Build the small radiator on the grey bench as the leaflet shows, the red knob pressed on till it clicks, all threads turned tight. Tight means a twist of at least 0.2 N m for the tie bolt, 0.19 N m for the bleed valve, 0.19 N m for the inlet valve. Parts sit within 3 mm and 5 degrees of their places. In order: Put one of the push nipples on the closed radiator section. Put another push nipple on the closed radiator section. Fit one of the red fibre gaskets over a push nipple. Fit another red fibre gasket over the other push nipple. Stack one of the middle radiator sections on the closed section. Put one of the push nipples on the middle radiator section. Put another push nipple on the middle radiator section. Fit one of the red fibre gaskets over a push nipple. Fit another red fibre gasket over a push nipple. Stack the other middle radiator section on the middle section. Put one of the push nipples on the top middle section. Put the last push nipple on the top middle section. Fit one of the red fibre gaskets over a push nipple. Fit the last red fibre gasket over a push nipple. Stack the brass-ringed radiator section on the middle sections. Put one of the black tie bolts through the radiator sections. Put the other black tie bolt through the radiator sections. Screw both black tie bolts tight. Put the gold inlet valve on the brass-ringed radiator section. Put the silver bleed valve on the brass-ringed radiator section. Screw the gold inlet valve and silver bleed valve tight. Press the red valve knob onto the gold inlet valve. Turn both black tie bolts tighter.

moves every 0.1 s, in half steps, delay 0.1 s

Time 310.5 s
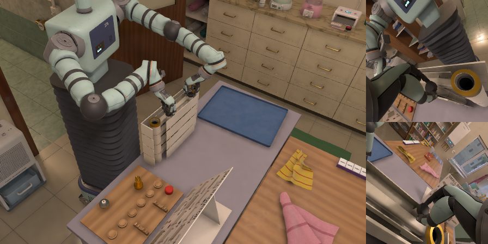C544 R493720487499600500579501438016t512519604i512558605m505537553e429676443 L517720521500600501597500526016t512479604i513441606m506462553e493671577

R499496504500410500500m500500501 L498496506498408499500t500505500m500501505
R497496503501406498500m500499504 L497496503498404499500i500498500m500502506
R496498501501404498500i500502500m500500505 L497496503497404501500m500501506
R498498499500404500500m500500505 L497498501497404501500m500500505
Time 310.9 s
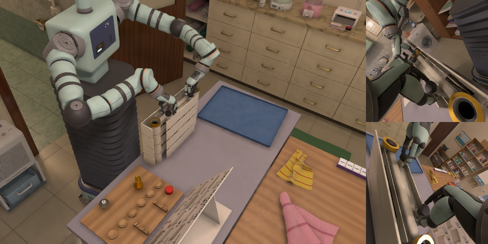C544 R492720488499600499600501502021t512516604i512562605m505537555e416678436 L517720521501600501558498582021t512484604i513437606m506464558e500679600

R500498500502406501500m500500505 L499498502497406501500
R500496500502406501500m500500504e505506504 L499498502497406501500
R500496500502406501500t501500500m500500502 L497496501498406499500m500500501
R499498502502406501500m500500502 L497496501498406499500
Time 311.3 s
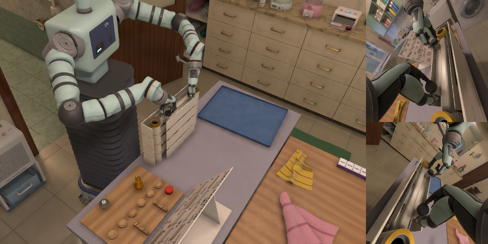C544 R492720487499600499573501568021t512516604i512563605m505537561e413677435 L517720521500600501488499599022t512484604i513437606m506464561e501679615

R499498502500406500500 L497498501497406501500
R499496504500404500500 L499496502499406502500
R497496503502404501500 L499496502500404500500
R497496503500406500500 L499496502501404498500
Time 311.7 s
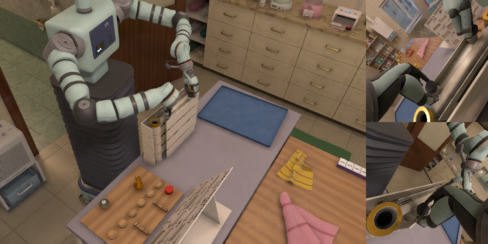C544 R493720487499600500508500600021t513516604i512563605m505537562e423679440 L517720521499600500426499567022t512484604i513437606m506464562e502676613

R499496504500406500500 L497496501500404500500
R497496501500410500500t500501500i500498500 L497496501500408500500t500498500i500503500
R497496501498440499500t500507500i500493500 L497496501501438498500t500495500i500506500
R497496503496474499500t500501500i500498500 L497496501503474499500i500506500
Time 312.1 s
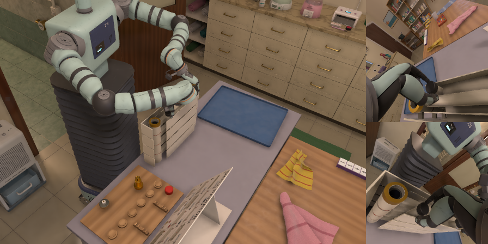C544 R493720487500600501444499583021t513516604i512563605m505537562e437676450 L517720521500600499400500505021t512484604i513438606m506464562e501674599

R497496503t500505499i501495499m500500499 Lt500495500i500507500
R497496503497510501500t500502500i500497500m501500500 L497496503500510500500t500496500i500505500
R497498503499548502500t500503500i500496500m500500501 L499498504500548500500t500499500i500503499
R497498501500586500500t500499501i500502501 L499498504500586500500t501496499i501507498
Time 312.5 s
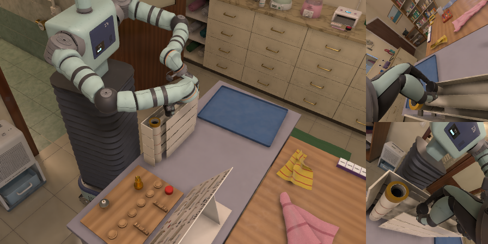C544 R492720487500600500446500584014t513520604i513558605m506536562e439675452 L517720521500600500400500507014t512480605i512443606m506464562e500673597

R497498501498604499500t500502500i500498500m499500500 L497496503500604500500t501492498i502510497m500500498
R497498501498610499500t500506499i501494499m500500497 L495496502500608500500t501489497i502512497m500500497
R497496501501610498500t501512497i502488497 L496496501499608502500t500491498
R496496501501608496500i501489497 L496496501499608502500m500500497
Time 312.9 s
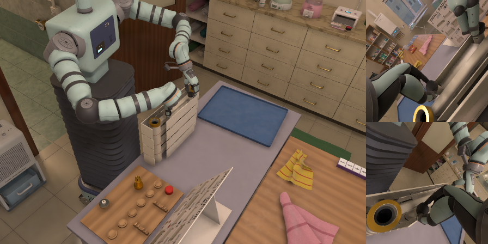C544 R493720487499600498522502598013t513521604i513557605m505536561e425679441 L517720522500600501435499576011t513477604i512443606m506464560e501677612

R496496501501608498500m500500497 L495496502497608501500t500493498m500500497
R497496503501608498500 L497496503497608501500
R496496505501608498500m500500497 L497496503499608502500m500500497
R498496506501608498500m500500497 L497496503499610502500
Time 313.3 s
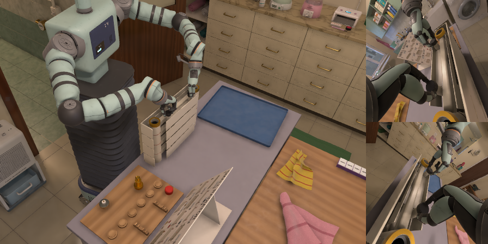C544 R492720487499600499587502550012t513522604i513556605m505537558e413675434 L517720521501600501511499599011t512477604i512443606m506464557e501678615

R501496504501608498500 L497496503499610502500
R499496504501608498500 L497496503500608500500m500499498
R499496504498610499500m500500498 L499496504500608500500
R499496504498604499500 L498496506501602498500
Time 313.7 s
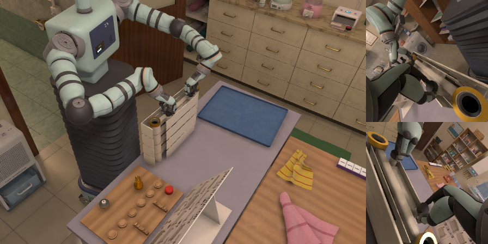C544 R492720487499600501595501469012t513522604i512556605m505537556e418675437 L517720521500600500582500558012t512478604i512444606m506463554e499677597

R501494504496566499500 L497496508501566498500
Rm500501498 L497496508
R499496504497504501500 L497496508501504498500
L499496508501500498500
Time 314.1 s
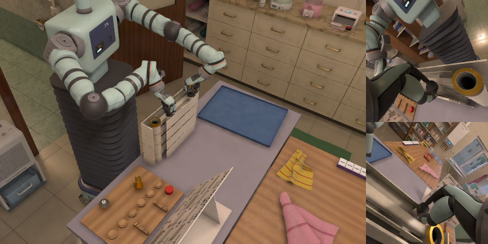C544 R493720487501600500575499434012t513522604i512556605m505537553e429674443 L517720521500600500598500521012t513478604i512444606m506463553e493672578

hold
Rt500509498i501492498 Lt501494499i502510498
R499498504500504500500t500503499i500497499 L500496506501502498500t500498499i500504499
R498498506500506500500t500499500i500501500 L502496507500506500500t500501500i500499500
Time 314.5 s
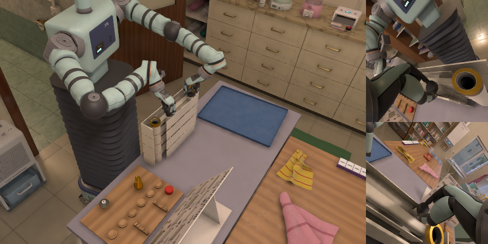C544 R492720487500600500575499434012t513522604i512556605m505538553e429674443 L517720521500600500598500520012t512478604i512444606m506463553e493672577

R499496504499502502500i500501500 L500498506500502500500i500499500
R499496504499490502500t500498500i500502500 L498498506501490498500t500503500i500499499
R499498504502454501500t500498500i500502500 L500498506501452498500t500503500i500499499
R497498503502414501500t500496500i500504500 L500496506500412500500t500506500i500495499m500500501
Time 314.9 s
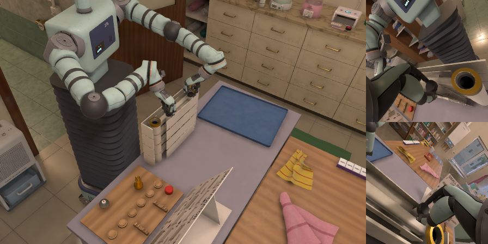C544 R493720487499600500579500439016t513520604i512558605m505538553e430674443 L517720521501600500596499527015t512479604i512441606m506463553e493672577

R497496503500396500500m500500502 L498496506499396502500t501504501i501495500m500501505
R497496503500390500500i500503500m500499505 L497496503497390501500m500500505
R498496499501390498500 L497496503498390499500i501499500m500500505e512508602
R498496499503390499500t500499500m500500505 L497498503498392499500i500501500m500500505
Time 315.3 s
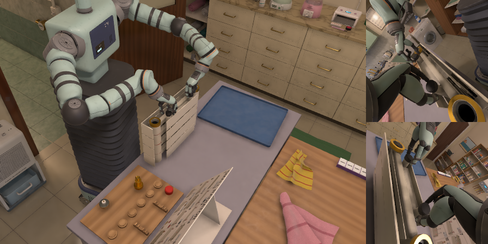C544 R492721488498600499599502513020t513516604i512562605m505537555e416676435 L517720521501600502549498587022t513484604i513436605m506463558e500679603

R501498498503392499500m500500505e500504500 L497498501496392501500
R503496499503392499500 L497498501496392501500
R500496500502392501500m500500503 L497498501497392501500
R499496502502392501500 L497496501497392501500
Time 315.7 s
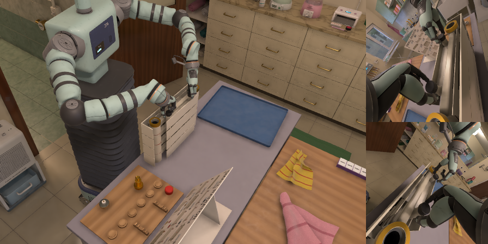C544 R492720487499600499557501582021t512516604i512563605m505537561e415676435 L517721522500600501468499595022t513484605i513437605m506464562e502675617

R499496504502392501500 L497496501498392499500
R498496506500392500500m500500501 L500494500500392500500
R497498503500392500500 L499496502500390500500
R497496501500396500500t500502500i500498500 L497496501501394498500t500497500i500502500
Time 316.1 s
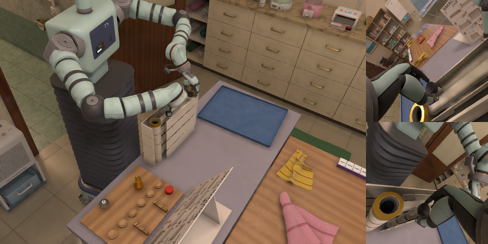C544 R492720487500600500478500597021t512516604i512563605m505537562e429677443 L517720521499600500409499541022t513484605i513437605m506464562e502672608

R497496501498430499500t500507500i500493500 L497496501501430498500t500495500i500507500
R497498503496470499500t500502500i500498500 L497496501503470499500t500495500i500510500
Rt501506499i501494499m500500499 L497496503503494499500t499500500i500505500
R497496503497510501500t500502500i500497500m499500500 L497496503500510500500i500505500
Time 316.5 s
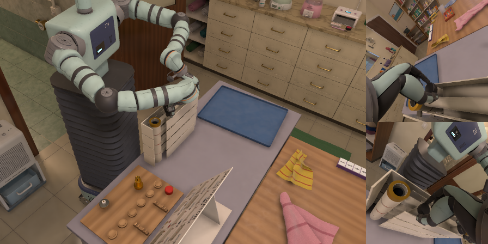C544 R492720487500600500439500579015t513520604i512559605m505537562e439675451 L517720521500600500400500498016t513481605i513444605m506464562e501669596

R499496502499548502500t500503500i500496500 L499498504500546500500t500495499i500502499
R499498502500586500500t500500501i500499500 L499498504502586501500t501491498i501507498m500500498
R497498501498604499500t500504499i501496499m500500499 L497498503500604500500t501487497i502509497m500500497
R497496501498610499500t501509498i502492498m501500497 L497496503498608499500
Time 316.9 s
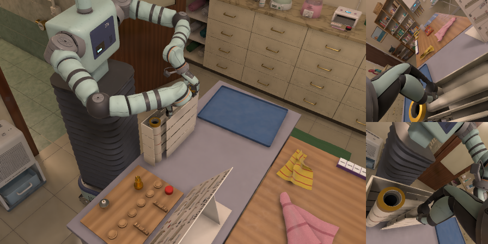C544 R493720487499600499480500598014t513520605i513557605m505536562e433677446 L517720521500600501409499542014t513480604i513445605m506463561e502672604

R497496501501610498500i501491498 L499496504500610500500i502510498m500500497
R497498501501608498500t501510498i501490498m500500497 L499496502499610502500i501511497m500500497
R497498501501608498500m500500497 L501496503499608502500t499491498
R497496503501610498500t501511498 L501496503497608501500m500500497
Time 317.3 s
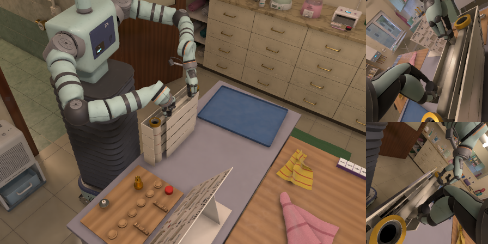C544 R492721487499600499559502581012t512521604i513556605m505536559e417677436 L517720521500600502471498596012t514479604i513444605m506463557e502674616

R496496505501608498500m500500497 L501496503497608501500
R498496506501608498500t503510497i501490497 L501496503497610501500
R498496506499610497500 L501496504499610502500t498491498i502511497m500500498
R499496504499608497500t504509498i501488497m500500498 L499496504500608500500
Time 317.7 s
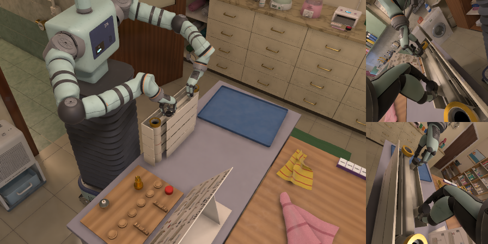C544 R492721487498600500599502511011t512524604i513557605m505537556e414673434 L517720521500600500551499586012t513478604i512444605m506463555e501678608

R499496504499606497500 L499496504500604500500
R497496503498600499500 L499496504500598500500t499494499i502512497m500499499
R497494503496568499500t500507498i501488497m500501499 L498496506501568498500t499495499i502511497
R497494503496528499500 L497496508501528496500i502512497
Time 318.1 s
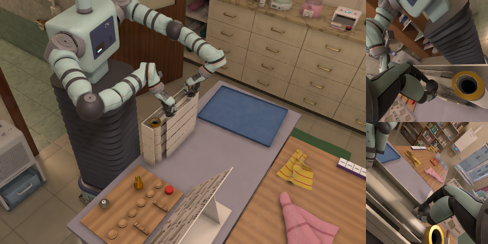C544 R493721487499600501580501440010t514524604i513558605m505537554e427673441 L517720521499600499596501527011t513476604i512443605m506463553e495673582

hold
L497496509503500499500
Lt501495499
Li502513497
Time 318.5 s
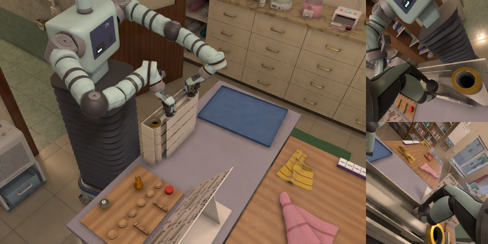C544 R493721487500600500576500435011t514523604i513557605m505537553e430673443 L517720520500600500598500520011t511476604i512443605m506462553e493671577

Rt499507498i501490497m500500499 Li502511497
R494494504500504500500t500503499i501495499 L498498510501502498500t501498500i501505499
R494494504500508500500t500499500i500501500m500500501 L498498512501504498500t499500500i500499500
R494494504500504500500m500500501 Lt500501500i500499500
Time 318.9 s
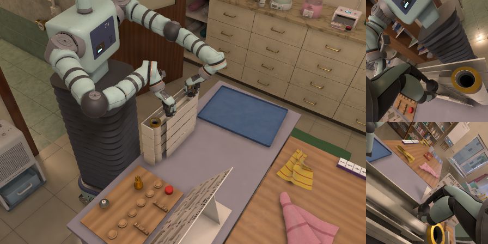C544 R493720487500600500574500433012t514523604i513558605m505537553e430672443 L517720520500600500598500519012t512476604i512442606m506462553e492671576

R496494505500494500500t500498500i500501500 L498498510500494500500t500502500i500499500
R497496503500466500500t500497500i500501500 L497498509500464500500t500503500i500499500
R497498503500430500500t500495500i500502500 L497496508500428500500t500504500i500497500e535540598
R499496504500410500500t499495500i500503499m500499504 L498496506500410500500t501505500i501496499m500501504
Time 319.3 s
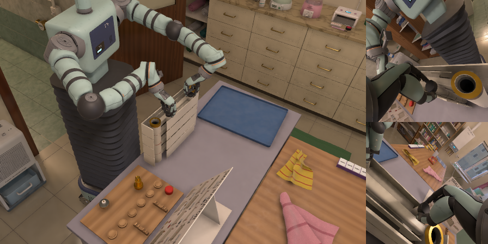C544 R492720487499600501585501447016t514521604i513561606m505537554e427673441 L517720521500600500593500536015t511479604i512440606m506462553e495673582

R499496504500406500500t499496500m500500505 L498496506498404499500t502505500m500501506
R497498501500406500500t499497501i500501500m500500505 L497498503498404499500i501499500m499501507
R498498499501406498500m500500505 L499498502497404501500m499500505
R498496499503406499500 L499498502497404501500m500500504
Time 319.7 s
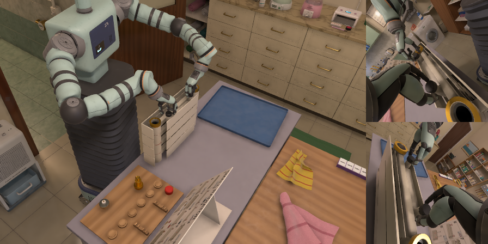C544 R492720487499600499599502517022t513516604i513564605m505537559e415674435 L517720522501600501546498589021t513484604i513437605m505464559e500680605

R500496500502404501500m500500503 L497498501497404501500m500500502
R502496501502406501500 L497496501498406499500
R501496503501406498500m500500501 L497496503498406499500m500500501
R499498502501404498500 L497498503497406501500
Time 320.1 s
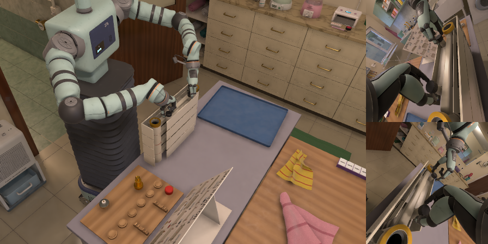C544 R492720487499600499563501578022t513516605i513564606m505537562e414673434 L517720522501600501474499597021t513484604i513437605m505464562e501678616

R497498503502404501500 L499496502497406501500
R497496503500406500500 L500496500500404500500
R497496503500406500500 L497498501500404500500
R497496501499406502500 L497496501500404500500
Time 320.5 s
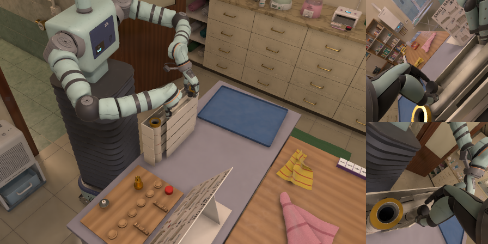C544 R492720487500600500495500600022t513516605i513564606m505537562e425676441 L517720522500600500416500555021t513484604i513437605m505464563e502676611

R499496504498406499500t499502500i500498500 L497496501500406500500i500501500
R499496504498432499500t499506500i500494500 L497496501501432498500t500494501i500505500
R497496501497468501500t500506500 L497496501503468499500t500491501
Rt500501500i500494500 Lt500496500i500505500
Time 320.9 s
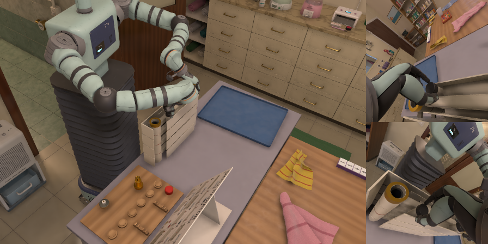C544 R492720487500600501441499581018t513518605i513560606m505537562e439674451 L517720521500600499400500500018t513482605i513439606m505464563e500673598

R496496505498504499500i500494500 L497496503500504500500t500501500i500506500
R496498505498538499500t500506499i500496499 L499498504500538500500t500498499i500504500
R499498504498582499500t501511498i501494498m500500498 L499498504502580501500t500493499i500504499m500500499
R497498501498604499500t501515497i501492497m500500497 L497498503500602500500t501488498i501506498m500500498
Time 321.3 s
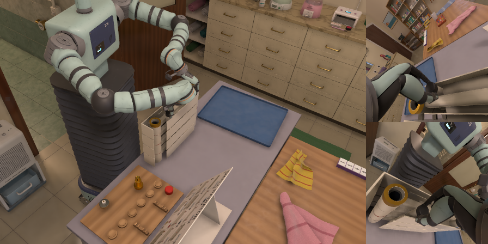C544 R492720487500600500458500591015t512518605i513554605m505537562e437674449 L517720521500600500402500520015t513481605i513444606m505464563e501674599

R495496502500608500500 L496496505498608499500t501486497i501509497m500500497
R497496503501608498500t503513497i501491498m500500497 L498496506500610500500t500487497
R497496503501608498500t505513497m500500497 L499496504500610500500i501511497m500500497
R497496503501610498500 L501496503497608501500m500500497
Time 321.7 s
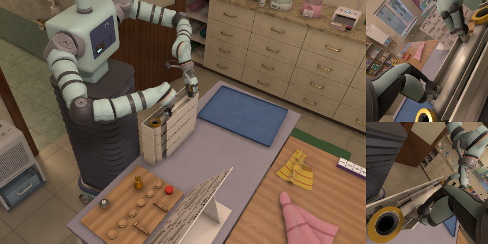C544 R492720487499600499538502593013t510521604i513555605m505537559e421676438 L517721522500600502448499585012t514478605i513443605m505464560e501677615

R497498503501610498500t505511498i502490497m500500497 L501496503497608501500
R494498504501608498500 L501496503499608502500t499489497i502512497m500500497
R497498503500608500500 L501496503499608502500
R499498502501608498500t501507498i501489497m500500498 L499496502499608502500
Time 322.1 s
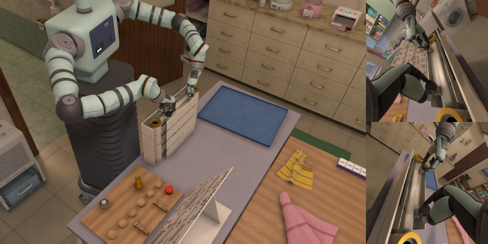C544 R492720487499600499594502535010t513524604i513557605m505537556e413671433 L517721522501600501528499596011t514477604i512442605m506464556e501678613

R498498499499610497500 L499496502499610502500t498491498i502512497m500500498
R496496499499610497500 L499496502500610500500
R496496499498610499500t499505499m500501498 L499494502500608500500
R496496499498576499500 L495494502500576500500t498493498m500499499
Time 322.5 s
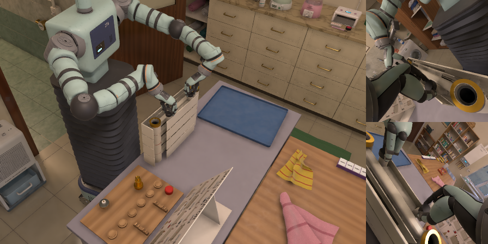C544 R493720487499600501589501454010t514525604i513558605m505537554e422672438 L518721522500600500590500544011t513475604i512440606m506464554e498676591

R494496500496530499500 L492496504501532498500
hold
hold
R492496499500506500500i501489497 L494494504503504499500t500494498i502512497m500500499
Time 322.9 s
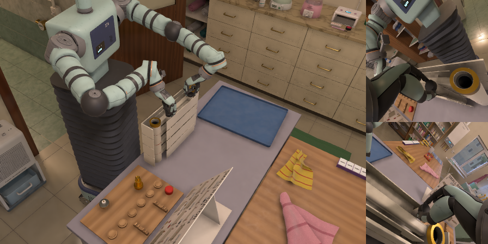C544 R493720487500600500575500434011t515524604i513557605m505538552e430671443 L517721521500600499598500521011t512475604i512441606m506463553e493672578

R492498499500508500500t499502499i500495499 L493494502503508499500t500497499i501506499
R492498499499502502500t500499500i500501500 L494494500500502500500t501500500i500499500m500500501
R492498499499488502500 L495494502500486500500t500501500m500500501
R494498500500450500500t500498500i500501500 L495496502500448500500t500501500i500498500e526534569
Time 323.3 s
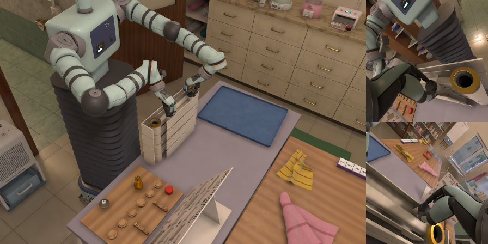C544 R492720487500600500575501433013t515523604i513560606m505538552e430670443 L517720521500600500598500520013t512476604i513440606m506463553e492671576

R495498502500412500500t500497500i500501500 L494496504500412500500t500502500i500497500
R497496503500394500500t500496500i500502500 L496496505498396499500t501503500i500496500
R497496503500390500500t499494500i500503499m500499504 L496496505498390499500t501506500m500501504
R497496501500390500500m500498506 L497496503497390501500t502507500i500499500m500500505
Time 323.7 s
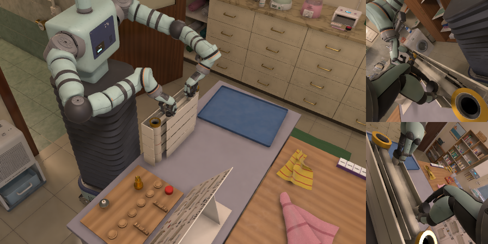C544 R492721487498600500600502493017t515520604i513563606m505538552e418673436 L517720521501600501565498576018t512480604i513437606m506463554e499680597

R498496499503390499500t499496500m500499506 L497498501497392501500t501505500m500500505
R501496498503392499500t499498500i499500500m500500505 L497498501497392501500t500502500m500500505
R503496499503392499500t499499500i500499500m500500504 L497498501498392499500
R502496501503392499500m500500503 L499498502498392499500m500500503
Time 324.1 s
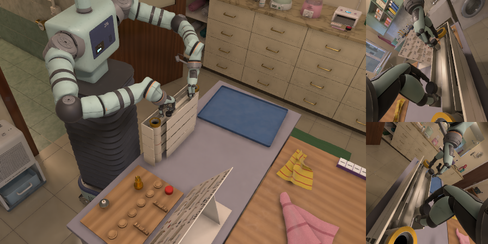C544 R491721487499600499572502569022t514516604i513564605m505536559e413671433 L517720521500600502487499599023t513485604i513436606m506463560e500681615

R499496502503390499500m500500502 L499496502498392499500e500500481
R499496504502390501500 L497496501498392499500
R498498506500392500500 L499498502498390499500
R497498503498392499500 L499496502500390500500
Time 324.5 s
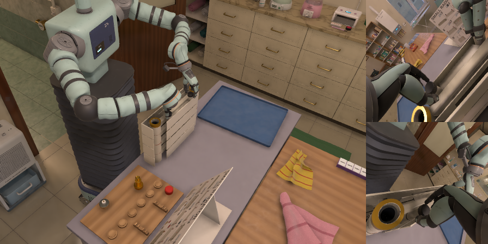C544 R492720487500600500497500600021t513516604i513563605m505536562e425675440 L517720521500600500418500557023t512485604i513436606m506463562e501679611

R497496501498398499500t500502500i500498500 L499496502501398498500t500497500i500504499
R499496502497434501500t500508500i500493500 L497496501501434498500t500492500i500507499
R497496503497474501500t500502500i500496500 L497496501503474499500t500490500i500506500
Rt500504500i500496500m500500499 L497496503502496501500t500496500i500504500
